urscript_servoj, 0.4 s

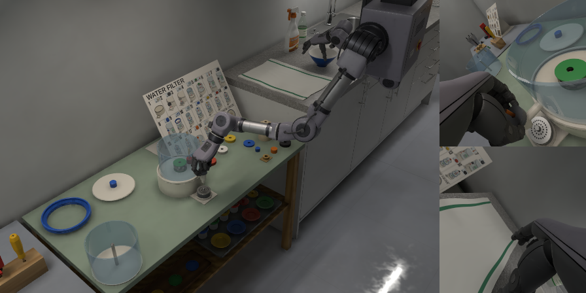R joints -5 15 133 0 -80 0, 443 -351 315, 19 -25 -95, 98 7 18, 96, tips 15 -12 123, 26 105 124, 5 106 125, -16 106 122, -40 102 103. L joints 16 23 69 -13 -71 69, 502 556 140, -1 0 -100, -33 -94 0, 29, tips 15 -25 124, 23 -70 126, 5 -69 125, -11 -41 64, -27 -38 58. Torso joints 561. Base. Camera -386 1679 1245, 48 -67 -57, -82 -56 -3
servoj([-0.0904, 0.2649, 2.3227, 0.0002, -1.3940, 0.0055]) # right
rq_move(0) # right
set_thumb([0.015, -0.012, 0.123]) # right
set_index([0.026, 0.105, 0.124]) # right
set_middle([0.005, 0.106, 0.125]) # right
set_ring([-0.016, 0.106, 0.122]) # right
set_little([-0.040, 0.102, 0.103]) # right
servoj([0.2846, 0.3978, 1.1965, -0.2204, -1.2454, 1.2082]) # left
rq_move(178) # left
set_thumb([0.015, -0.025, 0.124]) # left
set_index([0.023, -0.070, 0.126]) # left
set_middle([0.005, -0.069, 0.125]) # left
set_ring([-0.011, -0.041, 0.064]) # left
set_little([-0.027, -0.038, 0.058]) # left
set_torso([0.561])
set_base([0.000, 0.000, 0.0000])

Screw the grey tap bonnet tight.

servoj([-0.0905, 0.2691, 2.3223, 0.0010, -1.3928, 0.0076]) # right
servoj([0.1279, 0.5461, 1.3622, 0.1977, -0.9575, 0.5939]) # left
rq_move(216) # left
set_thumb([0.015, -0.028, 0.123]) # left
set_index([0.023, -0.066, 0.125]) # left
set_middle([0.005, -0.067, 0.124]) # left
set_ring([-0.011, -0.041, 0.061]) # left
set_little([-0.027, -0.038, 0.055]) # left
set_base([0.000, 0.000, 0.0001])
